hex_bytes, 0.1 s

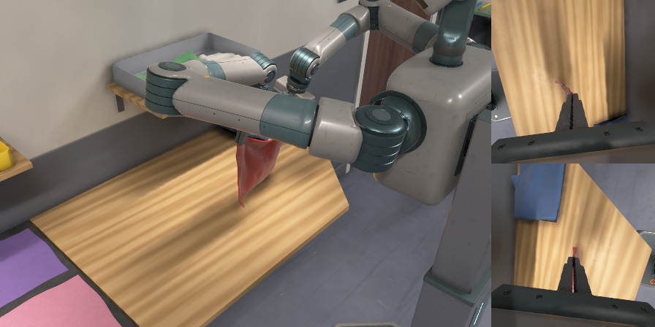R 122 800 1398, -20 96 19, 70 28 -65, 4. L -14 756 1250, -21 96 19, -71 -28 65, 3. Base. Camera 1015, 0 56 83, 100 0 0

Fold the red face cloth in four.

7F78C38397B98067FFFFF7FD7368548348127FFFFF800800800
